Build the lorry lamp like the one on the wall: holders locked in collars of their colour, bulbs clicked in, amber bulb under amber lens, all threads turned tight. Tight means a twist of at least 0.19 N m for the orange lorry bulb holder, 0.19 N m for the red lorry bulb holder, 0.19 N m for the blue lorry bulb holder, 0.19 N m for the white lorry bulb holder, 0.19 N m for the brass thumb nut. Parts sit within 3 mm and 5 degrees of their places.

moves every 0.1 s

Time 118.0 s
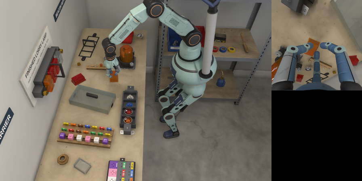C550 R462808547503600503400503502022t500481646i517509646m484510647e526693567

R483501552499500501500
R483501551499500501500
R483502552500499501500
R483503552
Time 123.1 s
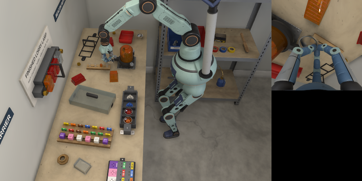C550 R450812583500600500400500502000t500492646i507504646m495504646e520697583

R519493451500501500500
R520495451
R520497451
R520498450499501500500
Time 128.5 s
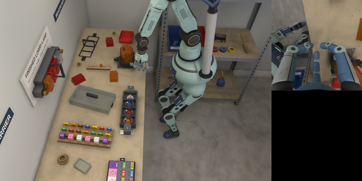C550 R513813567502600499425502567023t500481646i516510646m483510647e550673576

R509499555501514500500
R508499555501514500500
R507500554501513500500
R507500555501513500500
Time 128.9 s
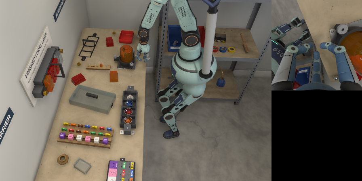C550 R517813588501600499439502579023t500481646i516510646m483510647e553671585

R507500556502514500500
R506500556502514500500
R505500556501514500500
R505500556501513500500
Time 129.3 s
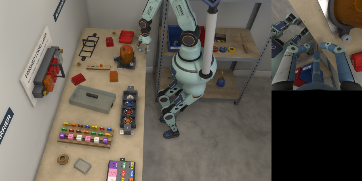C550 R520813614501600499459501591023t500481646i516510646m483510647e553672594

R504501556501513500500
R503501556501514500500
R502501556501514500500
R502501557501514500500
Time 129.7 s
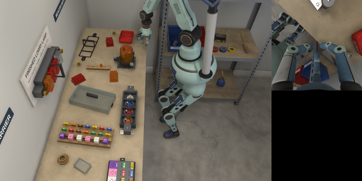C550 R522813638500600499479501598023t500481646i516510646m483510647e551674605

R501502557502513500500
R500502557502513500500
R498502556501511500500
R496503556501509500500
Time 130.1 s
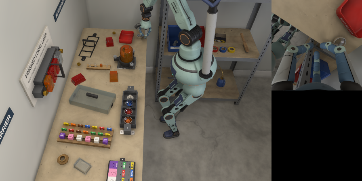C550 R521814663500600500497500600023t500481646i516510646m483510647e550680618

R494504555
R491504554
R485506551
R480508543501500500500
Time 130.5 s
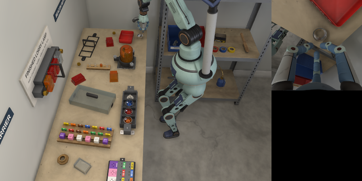C550 R516816685500600500500500600023t500481646i516510646m483510647e547689632

R482510527
R487511511
R493507502
hold
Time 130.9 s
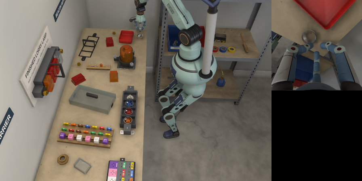C550 R512820690500600500500500600023t500481646i516510646m483510647e543695637

hold
R500500500
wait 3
R499508498
R499516497500501499500
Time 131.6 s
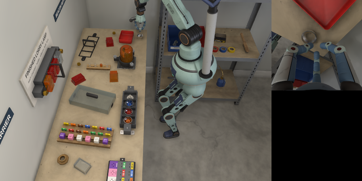C550 R512821690500600501500499600023t500481646i516510646m483510647e543696637

R499520498
R500519499
R500516500
R500512500
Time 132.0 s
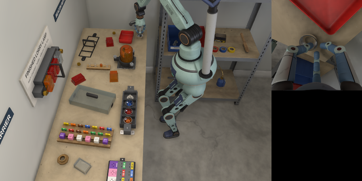C550 R511829689501600500500500600023t500481646i516510646m483510647e540701640

R500506500
hold
hold
Rt500505500i496498500m505497500
hold
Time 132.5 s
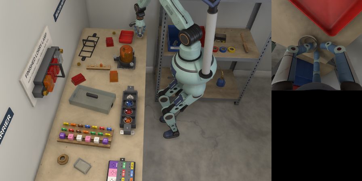C550 R511830689501600501500499600021t500482647i516509646m484509647e540701640

Rt500505500i496498500m505497499
Rt500505500i496498500m505497499
Rt500505500i496498500m505497500
Rt500505500i496497500m504498500
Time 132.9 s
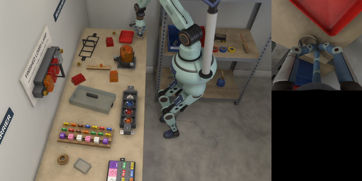C550 R511830689501600501500499600008t500489647i511507647m490505647e540701640

Rt500505500i496497500m504498500
Rt500505500i496497500m505497500
Rt500502499i498498499m503498499
R500501500t500505496i493495495m507495495
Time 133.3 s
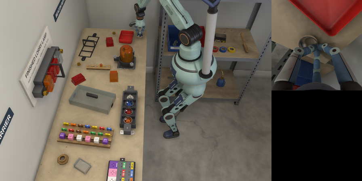C550 R511830689501600501500499600002t500491648i508505647m493505648e540701640

Rt500510494i488493492m512492491
Rt500511494i488492492m513492491
R500499500i489493493m512492492
R504494498499499500500m511492492
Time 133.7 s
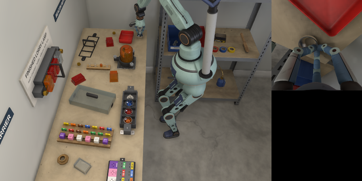C550 R511830689501600501500499600000t500492646i506504646m494504646e540701640

R508488495499498500500i490493493
R515484483500494500500
R520483469500489500500
R518485457500486500500
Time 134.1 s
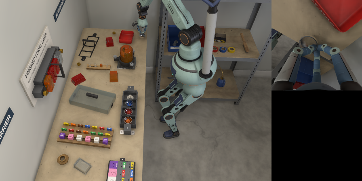C550 R516825684501600500494500600000t500492646i506504645m494504646e544693635

R513488451500486500500
R507490448499486500500
R504492447499485500500
R501493447499485500500
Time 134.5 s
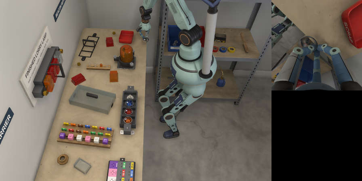C550 R521820663500600501473499596000t500492646i506504645m494504646e547683621

R500494446499486499500m510491492
R499494447499486499500
R497495447499485500500
R496495447499485500500i491493494
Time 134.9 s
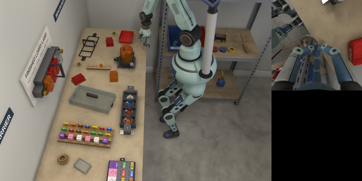C550 R521817637500600501450500586000t500492646i506504645m494504646e548677608

R496496446499486500500
R495496447499486500500
R494496447499486500500
R493496446499485500500
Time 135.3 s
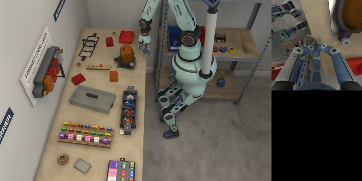C550 R519815614501600501432500574000t500492646i506504645m494504646e550673596

R492497446499485500500
R492498447499486500500
R491498447499486500500
R490497446499486500500t500511494i492492494m510490493
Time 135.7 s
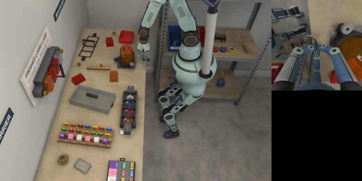C550 R516814591501600501418500557000t500492646i506504645m494504646e551672586

R489498447499486500500
R489498447499486500500
R488498447499486500500
R487499447499485500500
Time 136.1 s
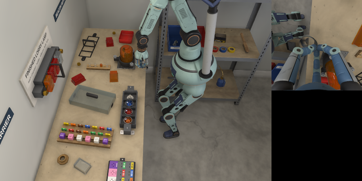C550 R512813568500600501407500538000t500492646i506504645m494503646e550673577

R487500446499485500500
R485500447499486500500
R484500447499486500500
R483501448499487500500
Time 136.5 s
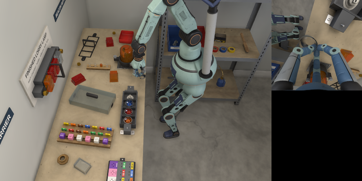C550 R506813545500600501401500517000t500492646i506504645m494503646e546677567

R482501449499489500500
R480502451499493500500
R477503451
R473504456
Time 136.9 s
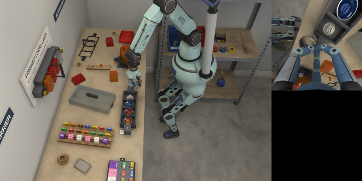C550 R497814524501600501400501505000t500492646i506504645m494503646e540684557

R470506462i493493495
R475508476
R483509491
R491505498
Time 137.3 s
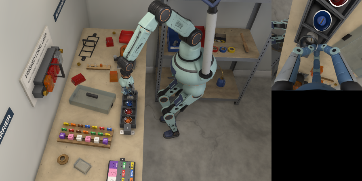C550 R487817512501600500400501506000t500492646i506504645m494503646e534692550

R497502500
hold
hold
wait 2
Rt500512493i494493495m509490492
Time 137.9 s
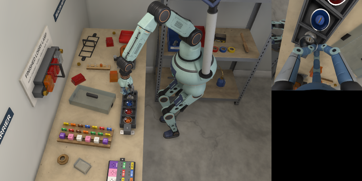C550 R486818512501600500400501506000t500492646i506504645m494503646e533693550

hold
hold
R500507501500500499500
R501514501
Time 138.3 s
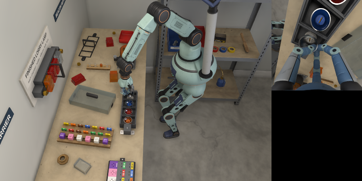C550 R486820513501600500400501506000t500492646i507504645m494503646e533693550

R501514500500500499500
R501511500
R500508500
R500507500
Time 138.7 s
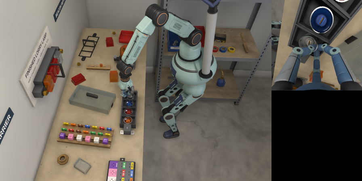C550 R486824513502600500400502506000t500492646i507504645m494503646e531696548

R500505500
hold
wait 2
R500499500t500506497i497496498m504495497
Rt500500501i499500500m501500500
